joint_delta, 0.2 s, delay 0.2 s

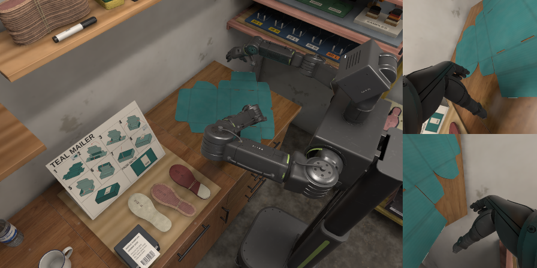R joints 56 46 -48 54 50 -48 -28, 671 -485 1037, 12 -49 -86, 92 37 -8, 81, tips 13 -10 103, 18 89 104, 3 90 105, -11 90 102, -24 88 86. L joints 92 13 -114 111 45 -70 79, 452 -33 1036, 5 24 -97, -87 49 8, 81, tips 13 10 103, 18 -89 104, 3 -90 105, -11 -90 102, -24 -88 86. Torso joints 878. Base. Camera 134 740 2082, 32 -52 -79, -84 -54 1

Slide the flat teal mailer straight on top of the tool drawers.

R501499501500499498500500 L501500501500502500499500 T456 B500500500
